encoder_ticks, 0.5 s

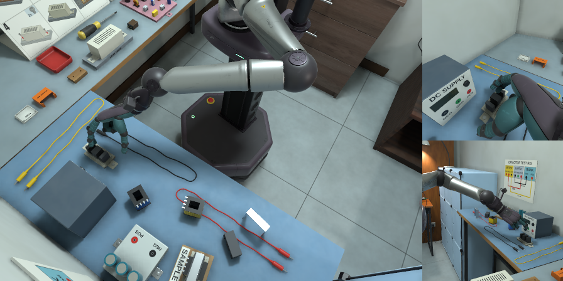R joints -59 88 -78 110 129 36 3, 634 -5 87, 54 28 -79, 46 -89 1, 79, tips 15 -1 125, 24 94 126, 6 94 126, -10 41 65, -22 39 59. Torso joints 707. Camera 767 441 839, -40 -28 -87, -65 76 6
1382,3048,1160,3296,3515,2461,2077,79,15,-1,125,24,94,126,6,94,126,-10,41,65,-22,39,59,707

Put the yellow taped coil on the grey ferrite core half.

1368,3068,1108,3310,3617,2696,1830,79,15,-1,125,24,94,126,6,94,125,-10,40,66,-21,39,59,707
